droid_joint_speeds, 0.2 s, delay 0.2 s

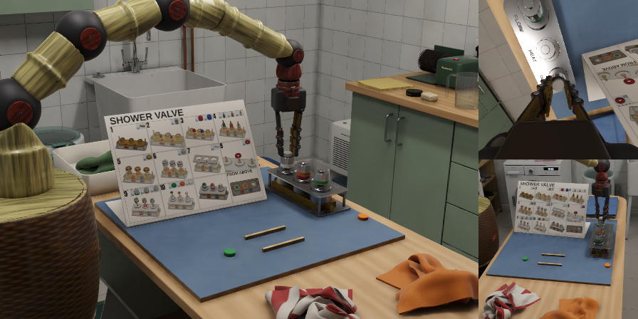R joints -10 50 17 49 0 63 110, 812 131 144, 1 0 -100, -98 18 -1, 26. Torso joints 329. Base. Camera -146 -1507 755, 42 85 -32, 90 -44 1

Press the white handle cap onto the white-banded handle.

[0.00, 0.03, 0.00, -0.02, 0.00, 0.00, 0.00, 0.88, 0.000, 0.000, 0.000, 0.00]
